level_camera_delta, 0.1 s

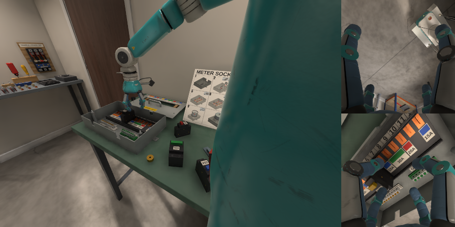R -171 245 498, -1 100 0, -49 -1 -87, 59, tips 0 -36 123, 36 0 123, 0 36 123, -36 0 123. L -470 -79 -71, 0 100 0, 50 0 87, 126, tips 0 73 123, 73 0 123, 0 -73 123, -73 0 123. Base. Head -60 30. Camera 368, 0 50 87, 100 0 0

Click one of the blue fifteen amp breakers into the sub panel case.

R500499499500500500499t500501500i501500500m500500500r500500500 L501500500500500500500 B464500500
